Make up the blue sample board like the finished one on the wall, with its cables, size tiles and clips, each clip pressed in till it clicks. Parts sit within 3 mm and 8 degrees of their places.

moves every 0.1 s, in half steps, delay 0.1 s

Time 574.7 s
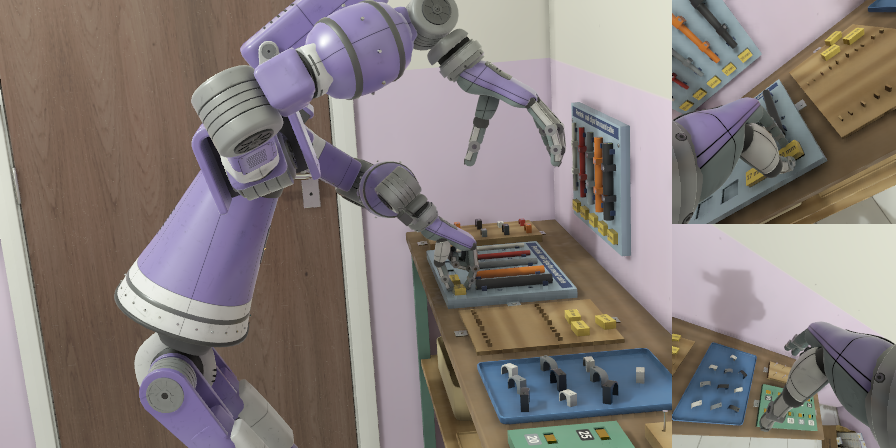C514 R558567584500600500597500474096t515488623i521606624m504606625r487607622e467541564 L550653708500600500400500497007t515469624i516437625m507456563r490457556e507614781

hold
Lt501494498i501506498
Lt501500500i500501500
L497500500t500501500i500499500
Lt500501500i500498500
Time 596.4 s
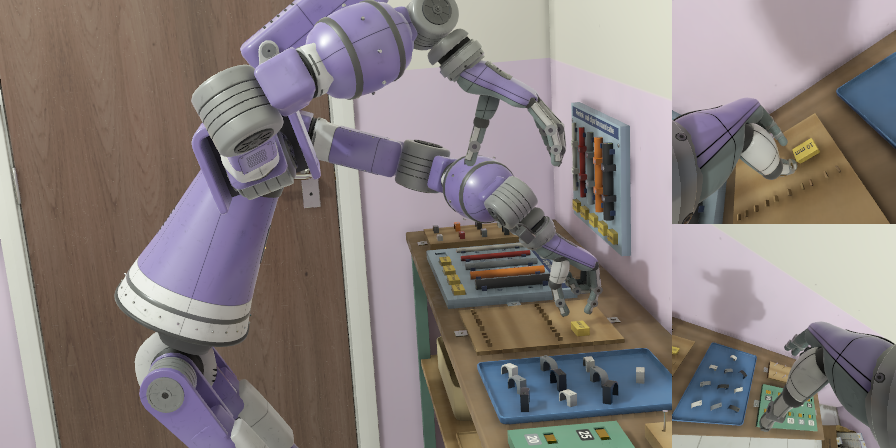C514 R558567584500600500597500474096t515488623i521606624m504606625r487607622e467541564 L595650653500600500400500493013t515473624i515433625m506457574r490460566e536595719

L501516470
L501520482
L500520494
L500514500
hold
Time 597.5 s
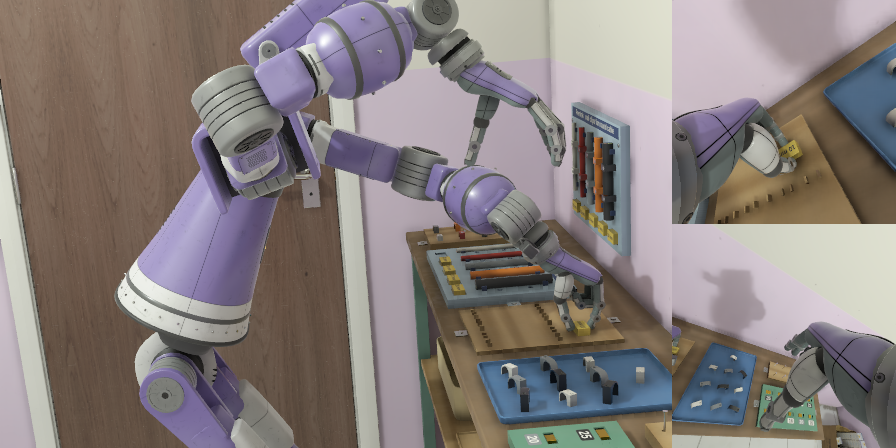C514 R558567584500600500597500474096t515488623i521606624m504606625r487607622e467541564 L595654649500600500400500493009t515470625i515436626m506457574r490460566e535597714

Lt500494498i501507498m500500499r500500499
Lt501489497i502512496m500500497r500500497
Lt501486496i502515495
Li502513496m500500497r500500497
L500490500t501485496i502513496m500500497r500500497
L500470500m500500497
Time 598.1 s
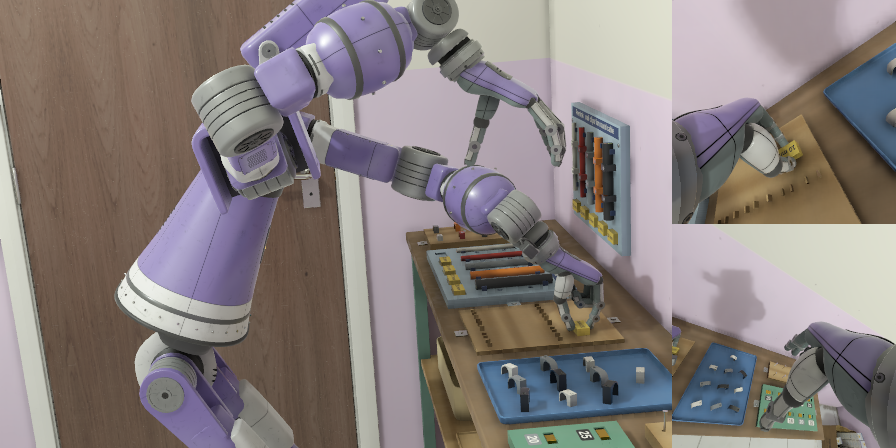C514 R558567584500600500597500474096t515488623i521606624m504606625r487607622e467541564 L595654649500600500400500493007t515469624i516438625m506456570r490459562e535597714

L496456513500508500500m500500497r500500497
L487450533501524501500e520478571
L477460559501542501500m500500497r500499497e518482612
L470482583499560501500e504494643
L465496598499570501500m500500497r500499498e487496657
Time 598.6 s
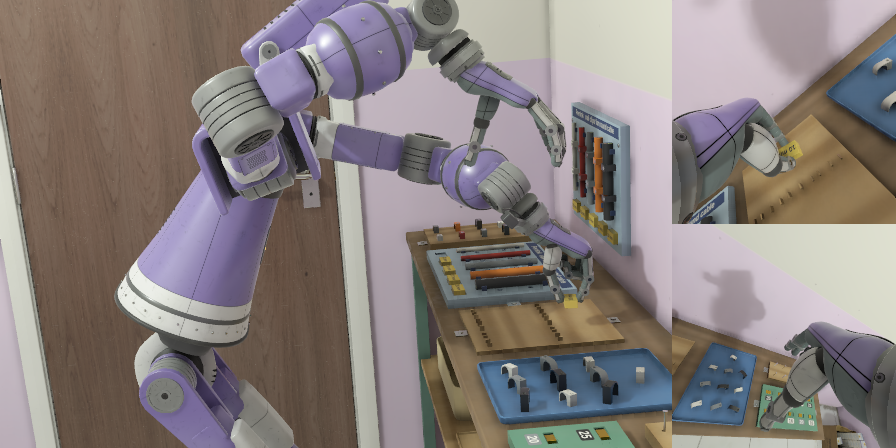C514 R558567584500600500597500474096t515488623i521606624m504606625r487607622e467541564 L590643664500600500405500530007t515469624i516437625m506456565r490459558e538593737

L460500599499572501500e473492646
L462502598501574501500t502486496m500499498r500499499e465486631
L462502600501576501500
L460502602500574503500
L462500600499574501500
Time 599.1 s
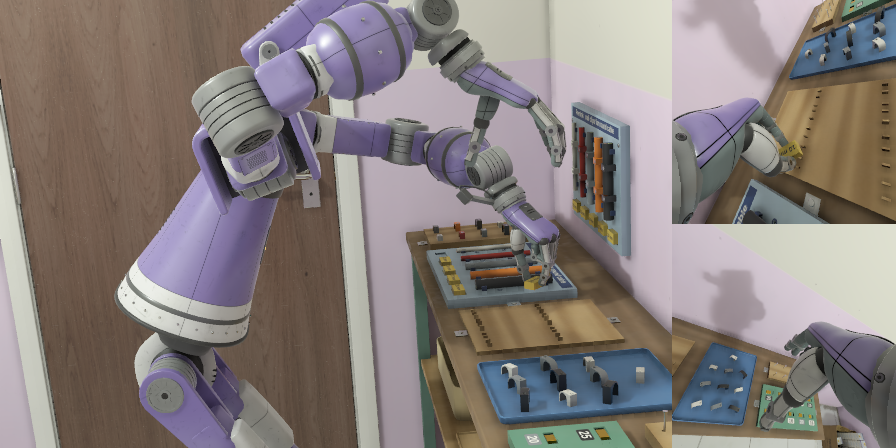C514 R558567584500600500597500474096t515488623i521606624m504606625r487607622e467541564 L580644688500600501439499579007t515469624i516437625m506455563r490458556e528589771

L463500599499574501500
L465500598500572503500
L463500599500572503500
L463500599499574501500
L463502599499574501500
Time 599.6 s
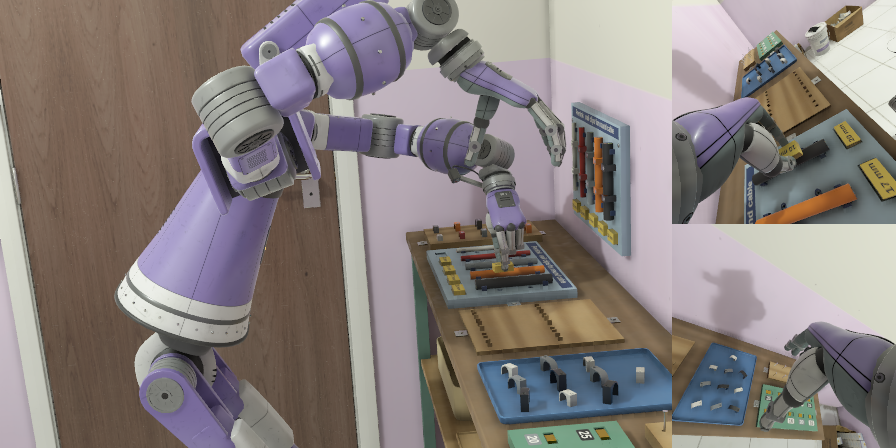C514 R558567584500600500597500474096t515488623i521606624m504606625r487607622e467541564 L570643715501600500504500600007t515469624i516437625m506455563r490458556e518590785

L463502599500574503500e489492514
L463502602500576503500e493488510
L463500599501572501500e494490508
L463500599501572501500e494492508
L463502599501574501500e494492508
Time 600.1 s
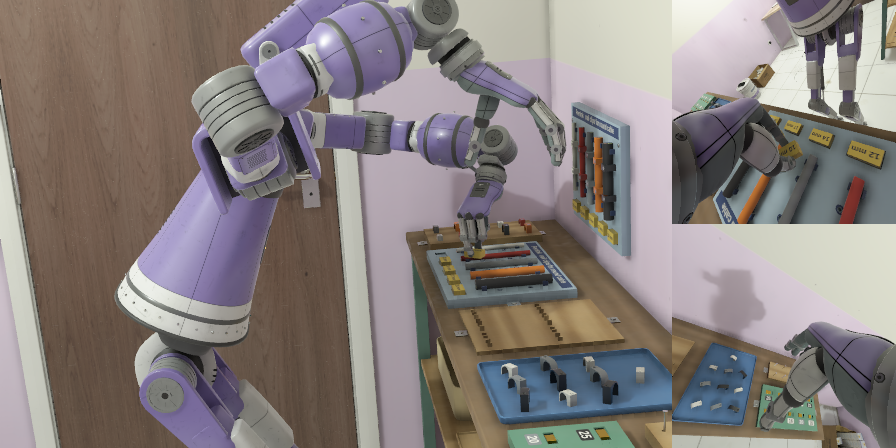C514 R558567584500600500597500474096t515488623i521606624m504606625r487607622e467541564 L560643742501600500567500574007t515469624i516437625m506455563r490458556e514587789

L463502599501574501500e490490510
L463500599501572501500e486488514
L465504598501570501500e480480520
L465510598501572501500e479478521
L472520576501556501500e480488517
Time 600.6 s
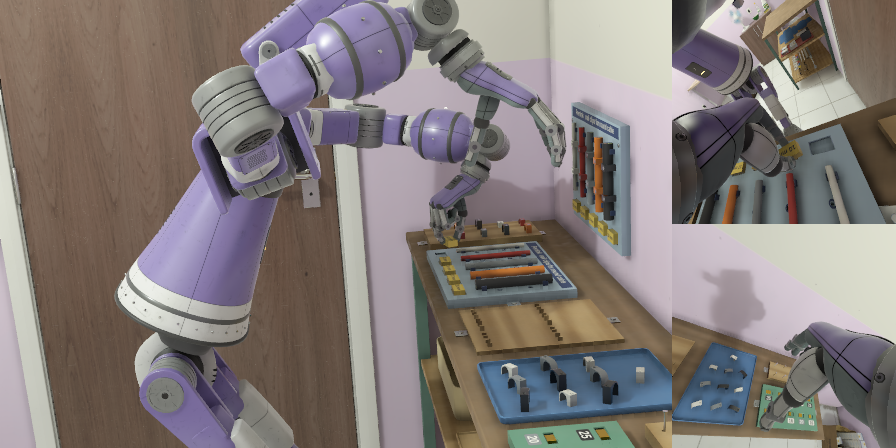C514 R558567584500600500597500474096t515488623i521606624m504606625r487607622e467541564 L549645771501600499599499511007t515469624i516437625m506455563r490458556e509583794

L486536537501528501500
L494536514
L500518503503502500500
hold
hold
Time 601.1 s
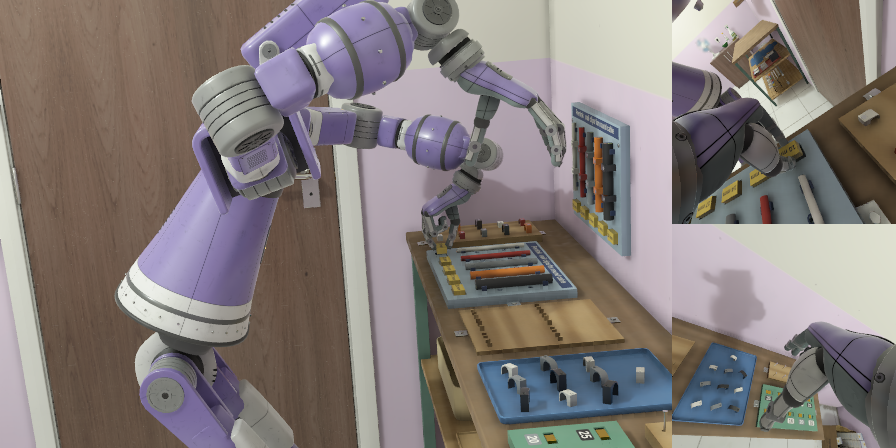C514 R558567584500600500597500474096t515488623i521606624m504606625r487607622e467541564 L548650774500600500600500503007t515469624i516437625m506455563r490457556e508584795

hold
L499506496
L497512494500498500500
L497512497
L500510500
L503506500
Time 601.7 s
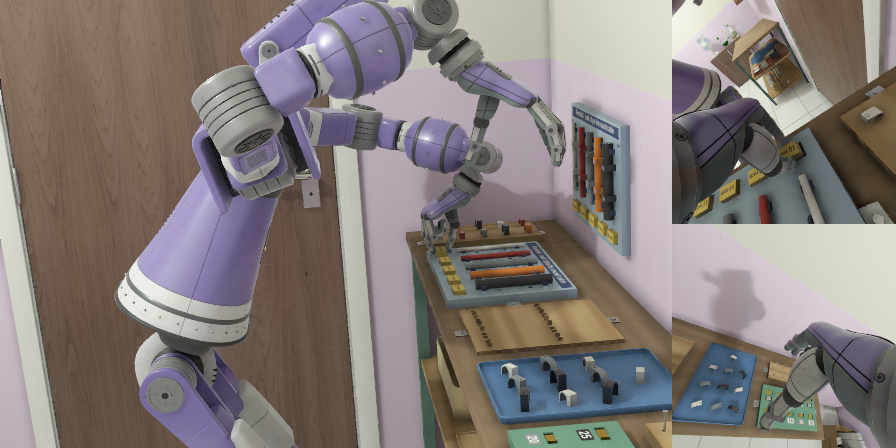C514 R558567584500600500597500474096t515488623i521606624m504606625r487607622e467541564 L548652773500600500600500504007t515469624i516437625m506455563r490458556e508585795

L504502501
hold
L500500503
hold
hold
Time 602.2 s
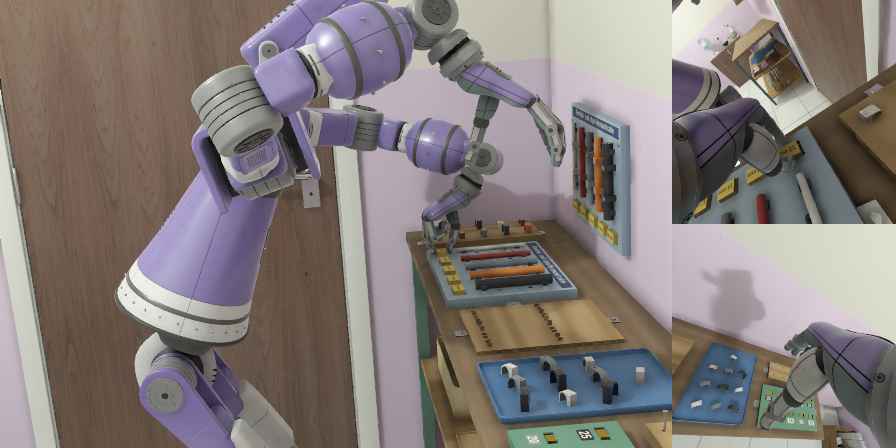C514 R558567584500600500597500474096t515488623i521606624m504606625r487607622e467541564 L548653774500600500600500504007t515469624i516437625m506455563r490458556e508585795

hold
Lt501493498i500507498
Lt500499500i500501500
Lt500501500i500499500
Lt500502500i500498500
Lt500502500i500498500
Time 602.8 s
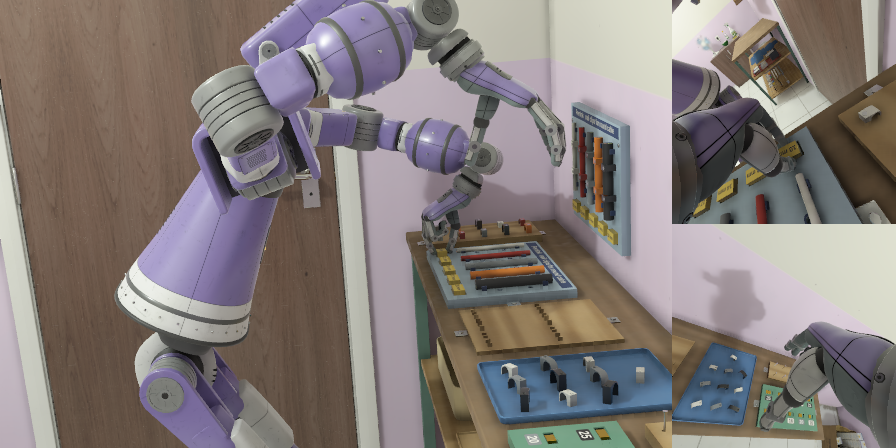C514 R558567584500600500597500474096t515488623i521606624m504606625r487607622e467541564 L548653774500600500600500504011t515471625i515435626m506455563r490457556e508585795

Lt500503500i500498500
Lm500500501
Lm500501505r500501504
Lm500500506r500501505
Lm500502505r500501505
L500490500m500500506r500501505
L500470500m500500505r500501505
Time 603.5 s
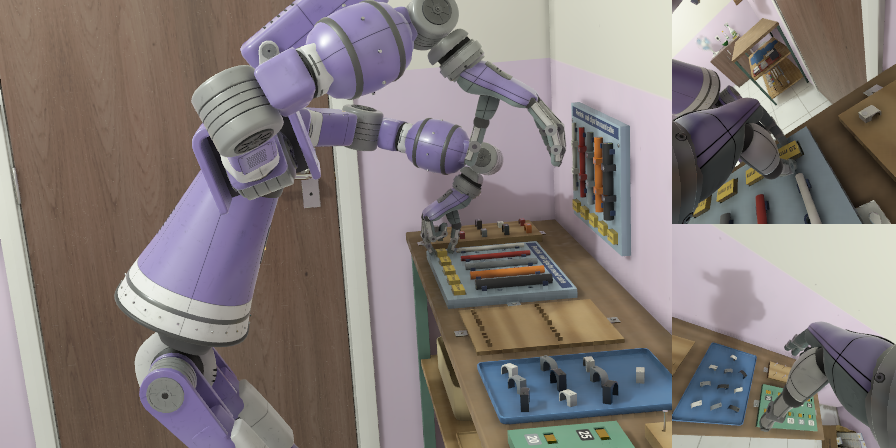C514 R558567584500600500597500474096t515488623i521606624m504606625r487607622e467541564 L548651774500600500600500504013t515474625i516433626m506457571r490459563e508585795

L504456504500488500500
L514452511500468500500
L524462518500448500500m500500501
L531484523499436501500
L533498524500430500500e503496500
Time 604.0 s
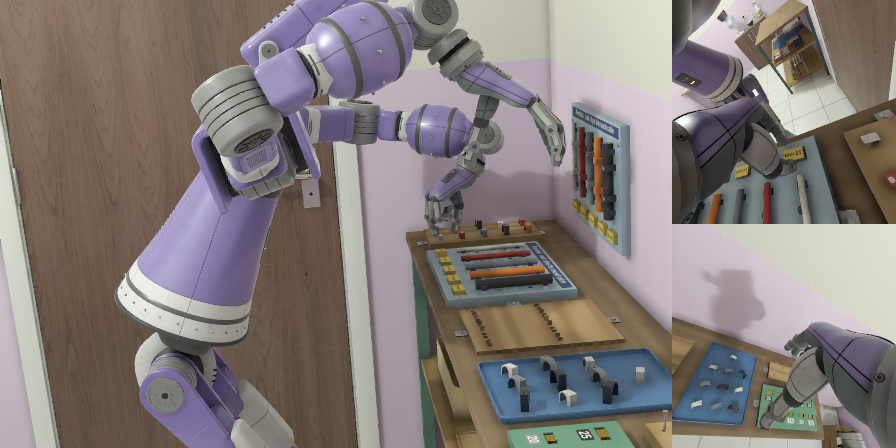C514 R558567584500600500597500474096t515488623i521606624m504606625r487607622e467541564 L554642778500600500590500544013t515474625i516433626m506457574r490460566e508583795

L533500524500430500500
L533498524500428500500
L533500524500428500500
L533502524501428499500
L533502524501430499500
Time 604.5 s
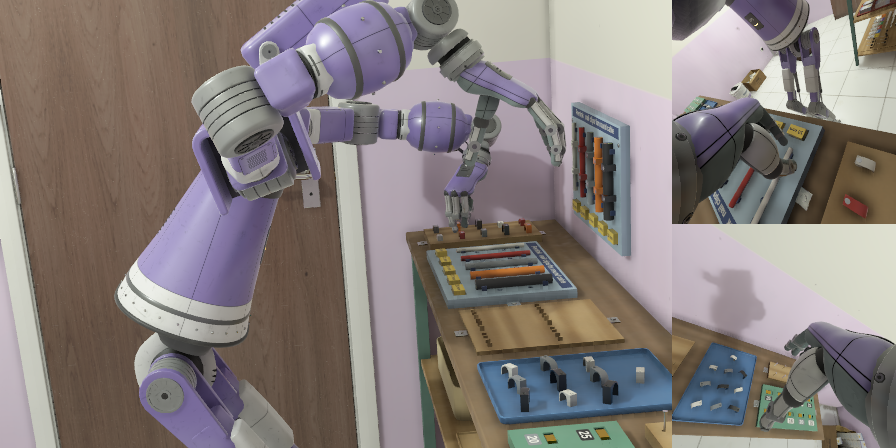C514 R558567584500600500597500474096t515488623i521606624m504606625r487607622e467541564 L562642784499600500547500588013t515474625i516433626m506457574r490460566e506583796

L531500525501430499500
L530500524500432500500e475494514
L531500523499432499500e475492517
L533500524500430497500e472494520
L533500524501430499500
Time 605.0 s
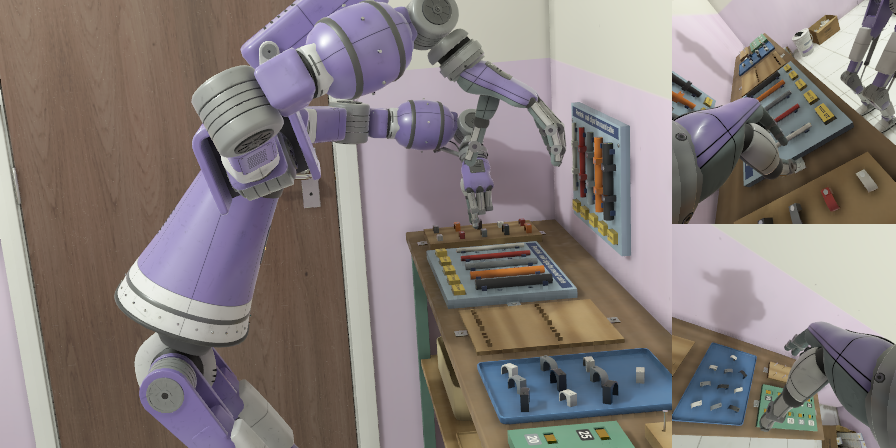C514 R558567584500600500597500474096t515488623i521606624m504606625r487607622e467541564 L571642791500600500475500597013t515474625i516433626m506457574r490460566e500582800

L533498524501430499500
L531500523500430500500
L531500523500430500500
L531502523501428499500
L531502523501428499500
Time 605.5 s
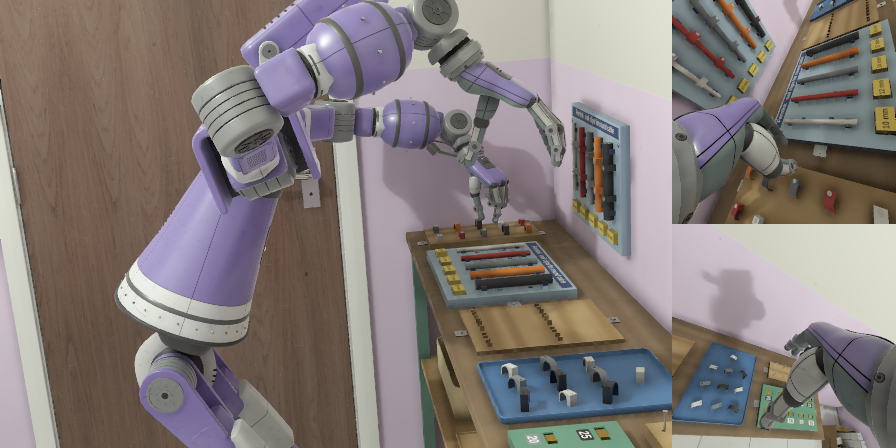C514 R558567584500600500597500474096t515488623i521606624m504606625r487607622e467541564 L579642797499600500425499566013t515474625i516433626m506457574r490460566e492581804

L533500524501428499500e484486507
L534500523501430499500e494484503
L531506523500434500500e504490499
L528518520500436500500
L520528514501454499500
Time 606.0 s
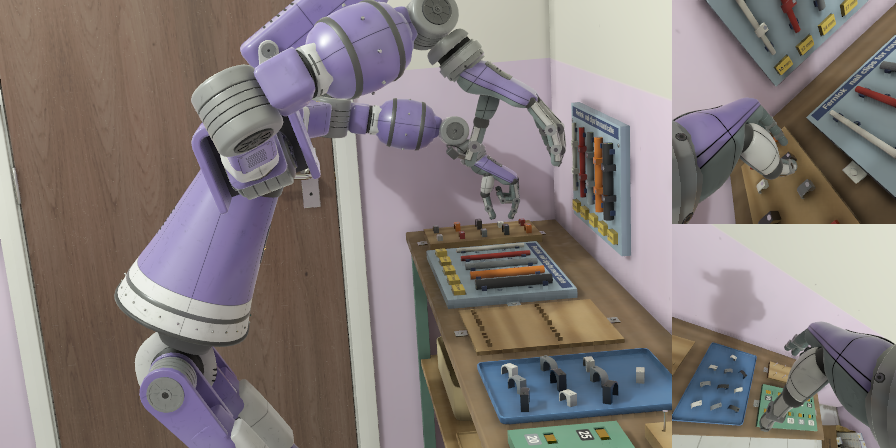C514 R558567584500600500597500474096t515488623i521606624m504606625r487607622e467541564 L588644804499600500400499507013t515474625i516433626m506457574r490460566e492579804

L511538506501478499500
L501534501
L500516500
hold
L500500500
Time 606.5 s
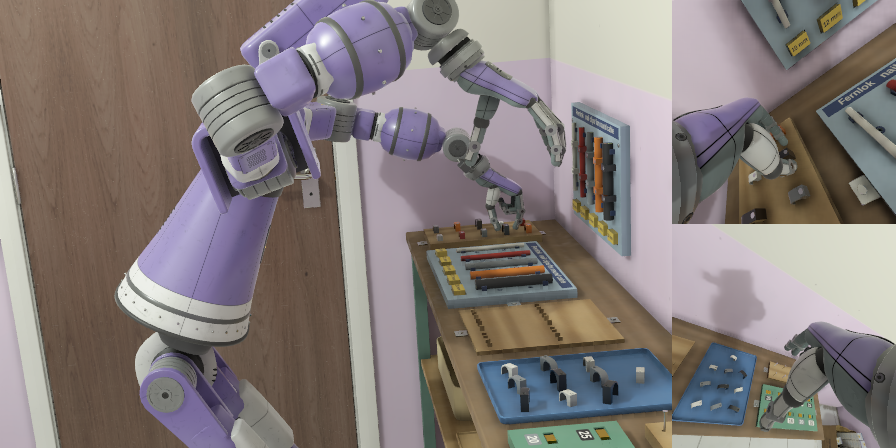C514 R558567584500600500597500474096t515488623i521606624m504606625r487607622e467541564 L589650804500600500400500497013t515474625i516433626m506457574r490460566e494581803

hold
Lt500494500i500506500
hold
Li500506500
Lt500495500i501507500
Lt500495500i501506500
Lt500495500i501507500
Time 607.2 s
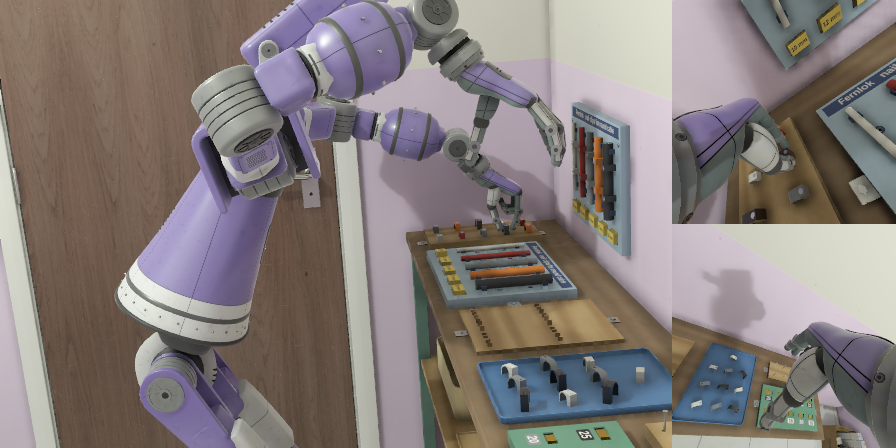C514 R558567584500600500597500474096t515488623i521606624m504606625r487607622e467541564 L589650805500600500400500497003t515467625i516441626m506457574r490460566e494581803

Lt500498499i500504499
Lt501494498i501508497m500500498r500500498
L500492500t501492497i501508496m500500497r500500497
L500474500t500489497i501509497m500500497
L497458489m500500497r500500497
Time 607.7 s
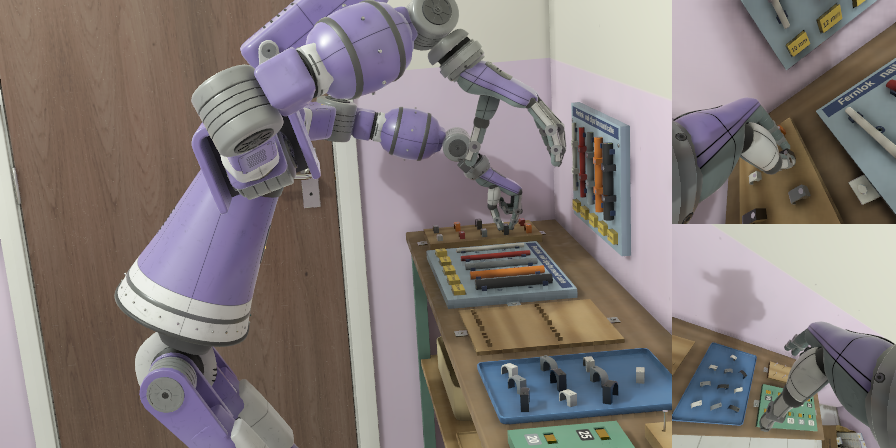C514 R558567584500600500597500474096t515488623i521606624m504606625r487607622e467541564 L589649805500600500400500497001t515466625i516443626m506456572r490460564e493580804

L496450467t500491498m500500497r500500497
L497456441t502492498m500500497
L497480415m500500497r500500497
L497496398e513494496
L496502397m500500497r500499498e518496493
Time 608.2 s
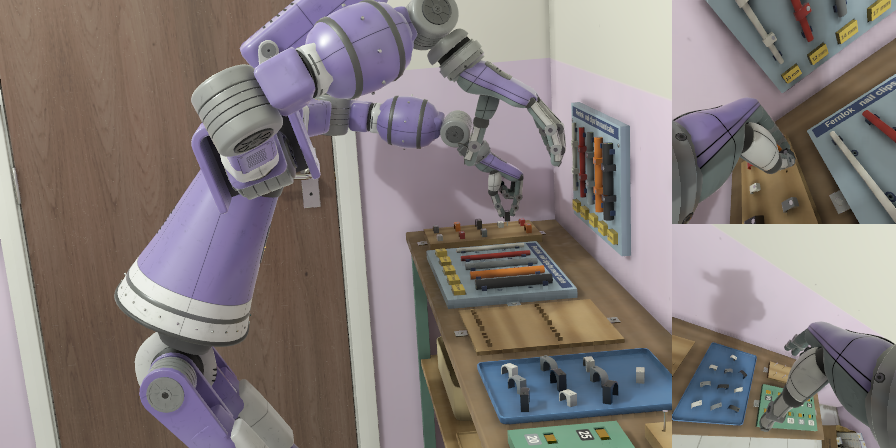C514 R558567584500600500597500474096t515488623i521606624m504606625r487607622e467541564 L588639789500600501400500497001t515466625i516443626m506456568r490460560e493577804

L496500394e525500489
L494500395e533504484
L496502394t501491497m500499499r500499499e540504480
L496502397
L496498397
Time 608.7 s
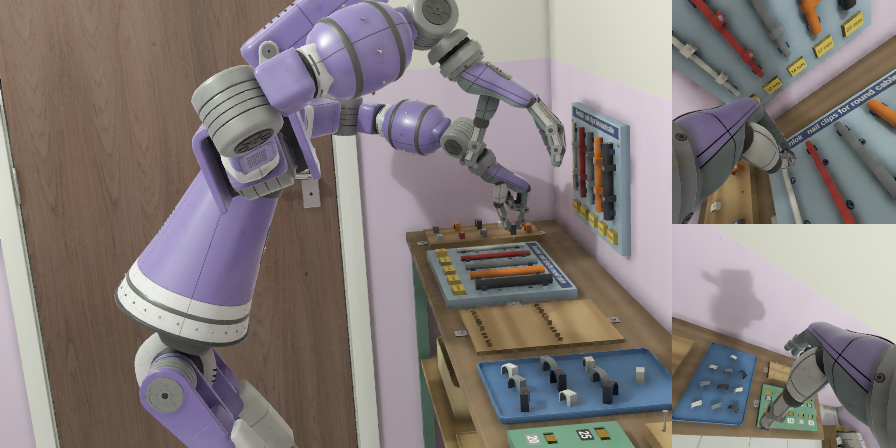C514 R558567584500600500597500474096t515488623i521606624m504606625r487607622e467541564 L587640760500600501400500497001t515466625i516443626m506456565r490458558e502578800

L496500397
L497500395
L494502395e555506456
L494500395e557506449
L496500397e558508442
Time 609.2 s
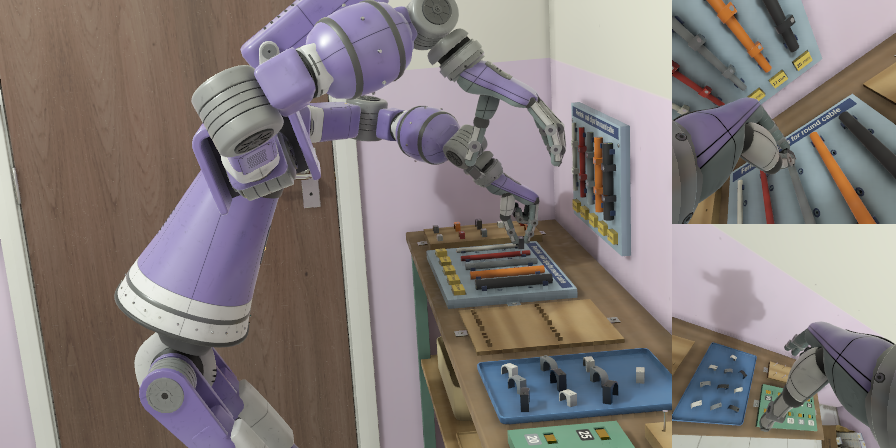C514 R558567584500600500597500474096t515488623i521606624m504606625r487607622e467541564 L586640732500600500400500497001t515465624i516443626m506455565r490458557e516580789

L494504395e557508438
L496506400e552510434
L497516418e540514443
L499538459e518522467
L500542489
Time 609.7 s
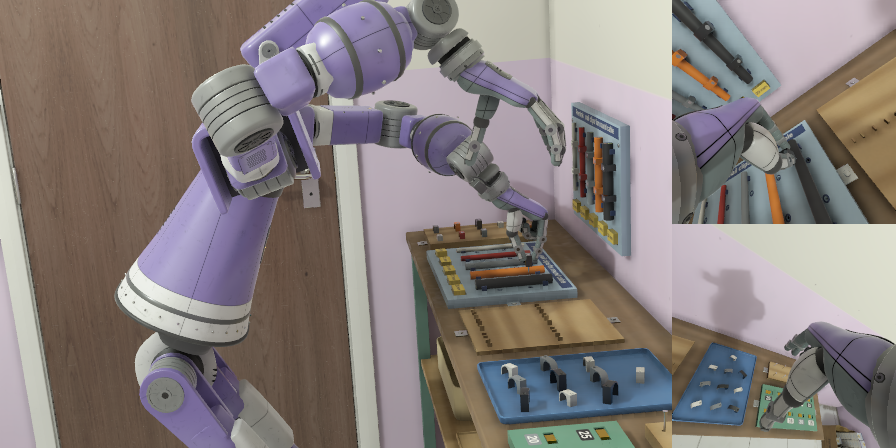C514 R558567584500600500597500474096t515488623i521606624m504606625r487607622e467541564 L585643707500600500400500497001t515465624i516443626m506455565r490458557e528584774

L499530499
L499518501
hold
hold
hold
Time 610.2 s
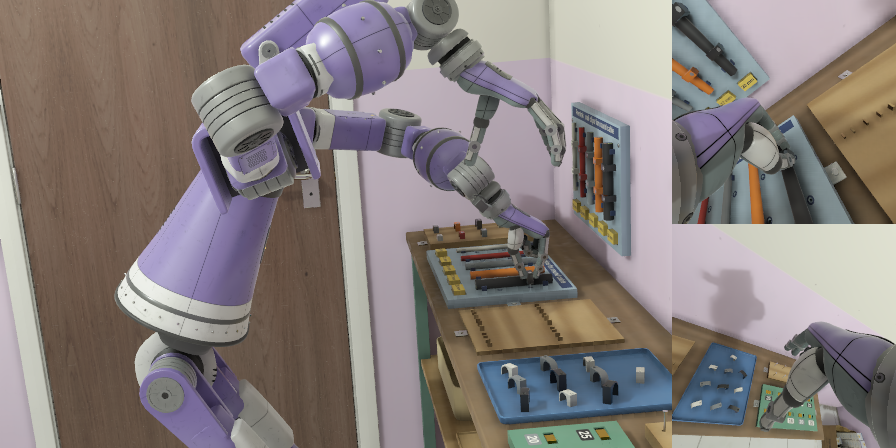C514 R558567584500600500597500474096t515488623i521606624m504606625r487607622e467541564 L585648706500600500400500497001t515465624i516443626m506455565r490458557e528587773

Lt500494498i501507498
L500498500t500498499i500502499
Lt500501500i500499500
Lt500501500
Lt501502500i500498500
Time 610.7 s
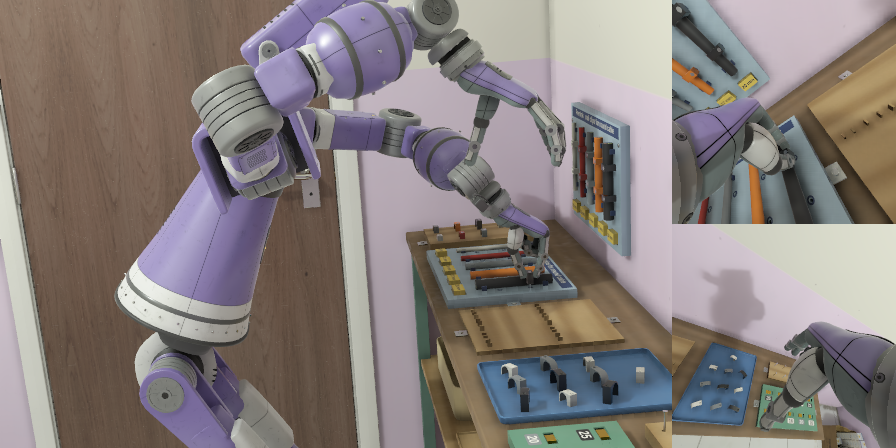C514 R558567584500600500597500474096t515488623i521606624m504606625r487607622e467541564 L585648706500600500400500497003t515467624i516442626m506455565r490458557e528587773

Li500497500
Lt500505500i499493500m500500501r500500501
Lm500502504r500501505
Lt499502500i499496499m500501503r500502506
Lm500500502r500501505
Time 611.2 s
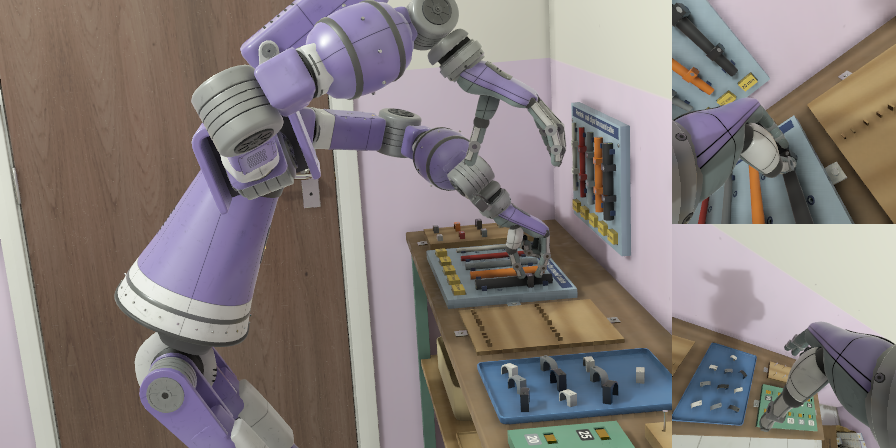C514 R558567584500600500597500474096t515488623i521606624m504606625r487607622e467541564 L585648706500600500400500497010t515472624i515436626m506456567r490459560e528587773

L500496500t500499500m500501504r500501504
L500482503
L499468513m500501504
L496470547r500500501
L491480582m500499502e458478562
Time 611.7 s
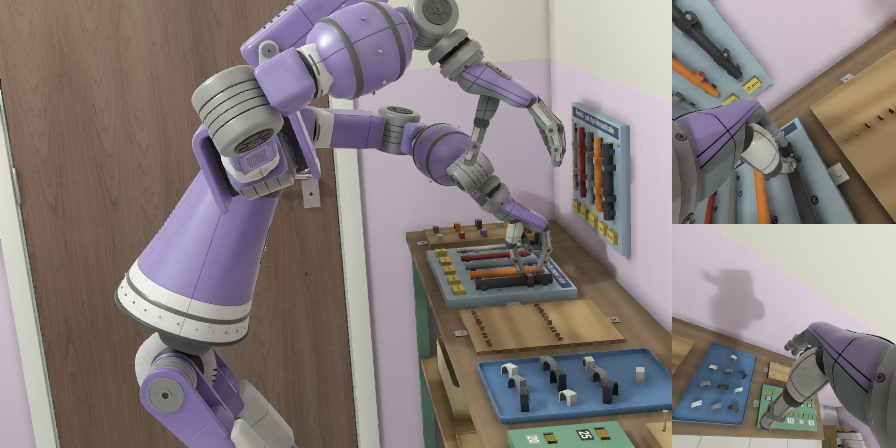C514 R558567584500600500597500474096t515488623i521606624m504606625r487607622e467541564 L584643711500600500400500497009t515471624i515435625m507458572r490460566e525584778

L490492600e445482569
L491498605e438488568
L493500606m500499501e433488564
L491500605e433488555
L491500605e433486549
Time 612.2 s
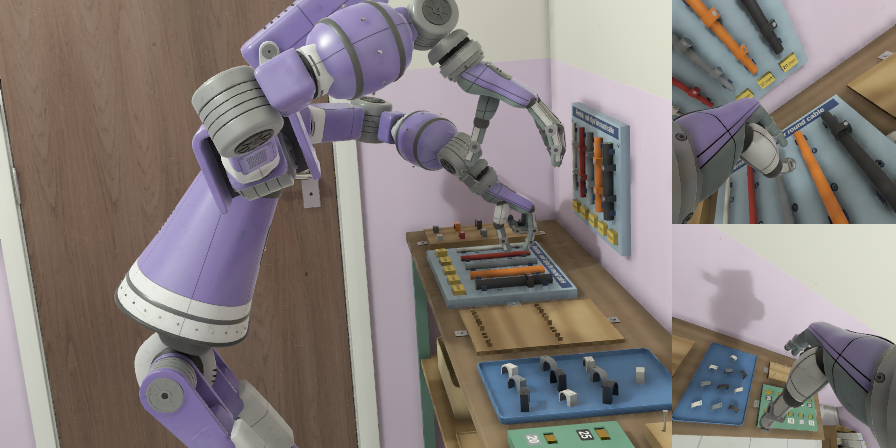C514 R558567584500600500597500474096t515488623i521606624m504606625r487607622e467541564 L582642740500600500400500497010t515471624i515435625m507456574r490460566e508580795

L491502607
L491500607
L493500606
L491502607
L491500605
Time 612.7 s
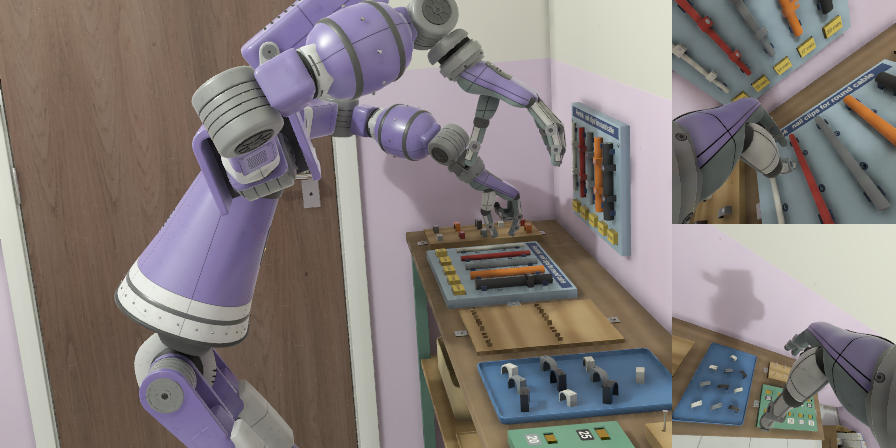C514 R558567584500600500597500474096t515488623i521606624m504606625r487607622e467541564 L580642766500600500400500497010t515471624i515435625m507456574r490460566e491578805

L491500607
L491500607
L491500607
L491500605e480490506
L491502607
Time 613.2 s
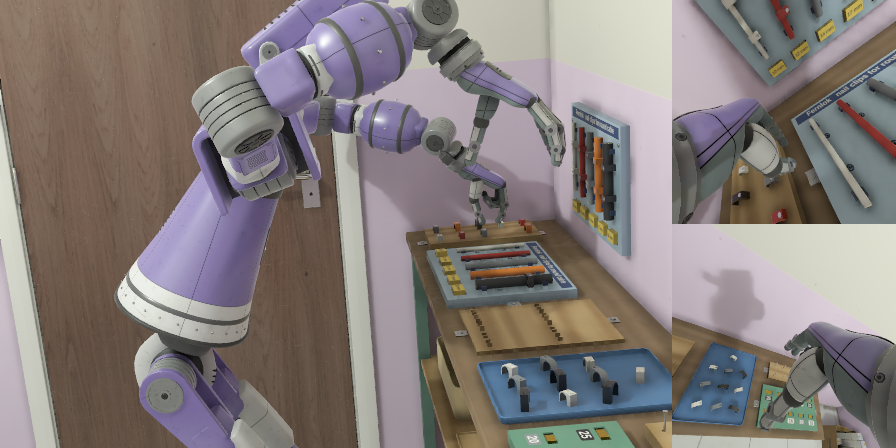C514 R558567584500600500597500474096t515488623i521606624m504606625r487607622e467541564 L577642796500600500400500497010t515471624i515435625m507456574r490460566e481576808

L493502603
L491514596
L494524579500500500500
L497534548
L500538517
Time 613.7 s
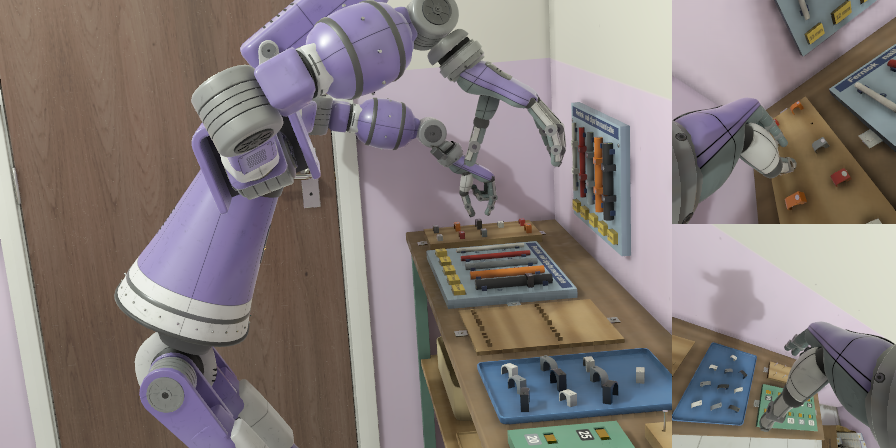C514 R558567584500600500597500474096t515488623i521606624m504606625r487607622e467541564 L575646821500600500400500497010t515471624i515435625m507456574r490460566e482578808

L500524503
L499508499
L499502499
hold
Lt500497500i500502500
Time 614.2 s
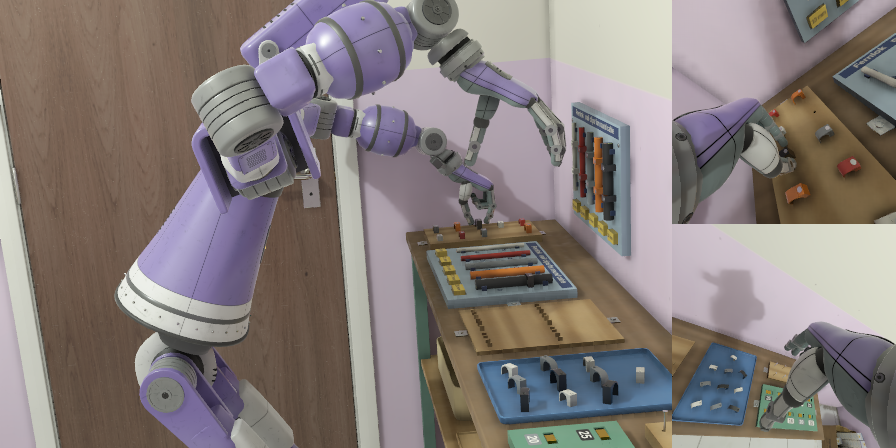C514 R558567584500600500597500474096t515488623i521606624m504606625r487607622e467541564 L575650822500600500400500497010t515471624i515435625m507456574r490460566e483579808

Lt500495500i500504500
Lt500495500
Lt500495500i500504500
Lt500495500i500504500
Lt500495500i501504500
Lt500499500i500501500
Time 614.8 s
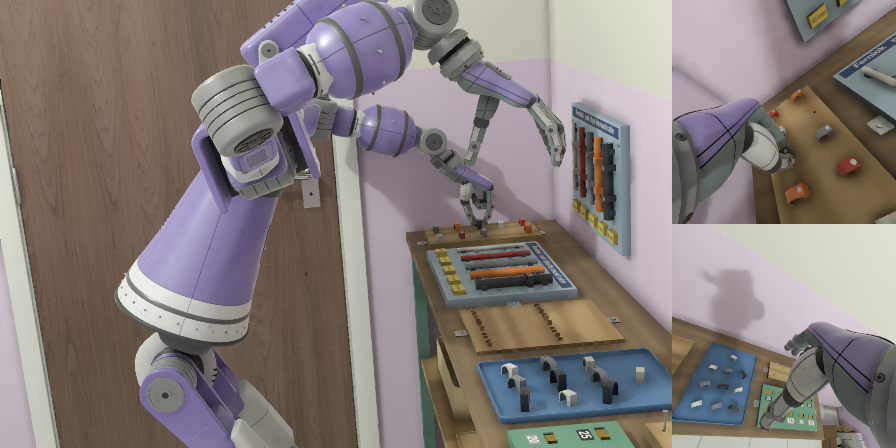C514 R558567584500600500597500474096t515488623i521606624m504606625r487607622e467541564 L575650822500600500400500497001t515464625i515440626m507456574r490460566e483579808

Lt501495498i501505498m500500499r500500499
L500498500t501493497i501507497m500500497r500500497
L500482500
L501464496t500492498m500500497r500500497
L500452475i501507499m500500497r500500497
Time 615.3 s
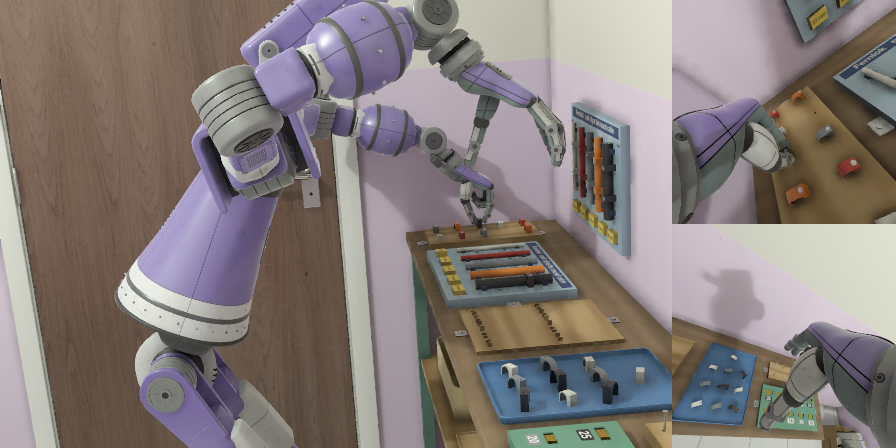C514 R558567584500600500597500474096t515488623i521606624m504606625r487607622e467541564 L576646821500600500400500497000t515464624i516441625m507456571r490460563e482577808

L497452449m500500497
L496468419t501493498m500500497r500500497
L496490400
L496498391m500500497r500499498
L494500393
